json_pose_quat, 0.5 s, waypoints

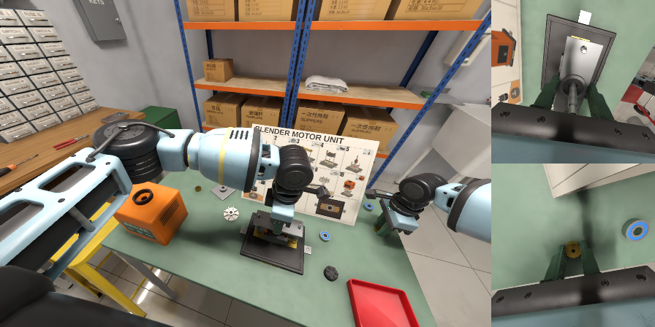R 558 -374 816, 0 1 -100, 99 -11 0, 24. L 453 -25 918, 0 1 -100, -100 10 0, 48. Base. Head 12 40. Camera 187 17 1345, 75 15 -64, 20 -98 0
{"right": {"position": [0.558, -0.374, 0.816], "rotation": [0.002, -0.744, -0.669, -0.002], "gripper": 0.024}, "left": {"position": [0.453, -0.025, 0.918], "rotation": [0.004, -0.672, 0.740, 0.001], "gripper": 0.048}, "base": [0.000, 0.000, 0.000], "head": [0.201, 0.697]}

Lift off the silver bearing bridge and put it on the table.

{"right": {"position": [0.558, -0.375, 0.816], "gripper": 0.038}, "left": {"position": [0.454, -0.025, 0.953], "rotation": [0.004, -0.673, 0.740, 0.001], "gripper": 0.038}}
